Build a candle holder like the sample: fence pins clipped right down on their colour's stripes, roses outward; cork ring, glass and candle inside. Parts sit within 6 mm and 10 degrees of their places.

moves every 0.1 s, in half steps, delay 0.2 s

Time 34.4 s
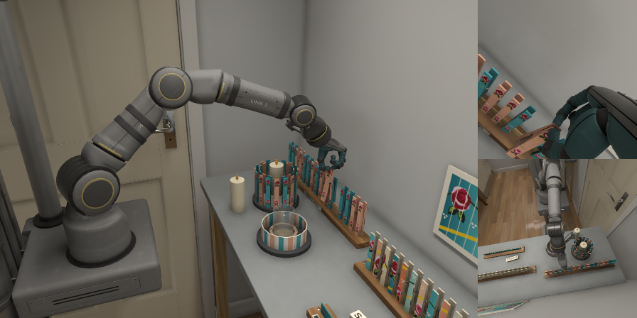C525 R562617483501600500596499529000t515530589i516546591m505537553e466551456

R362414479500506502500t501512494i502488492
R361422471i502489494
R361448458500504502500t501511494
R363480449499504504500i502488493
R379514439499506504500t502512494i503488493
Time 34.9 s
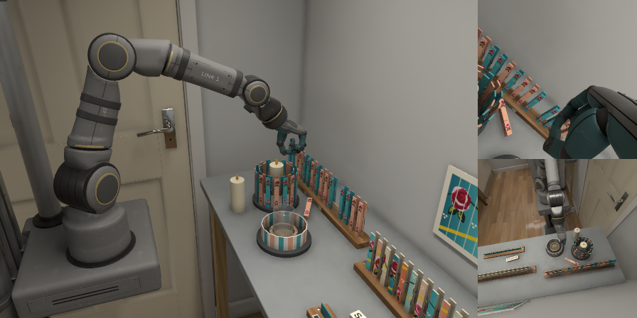C525 R533602479501600500597499525000t515534589i516542590m505537553e440532447

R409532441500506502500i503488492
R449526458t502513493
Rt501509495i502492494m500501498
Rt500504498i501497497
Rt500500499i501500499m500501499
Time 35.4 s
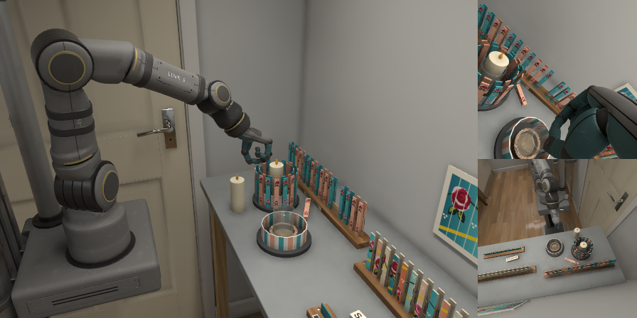C525 R513604468500600501598499522000t515534589i516541591m505537552e429528419

Rm500499502
Rt500499500i500500499m500499503
Rt500497503i499505505m500499503
Rt500486512i498521514m500499504
Rt498468515i496538514m500499506
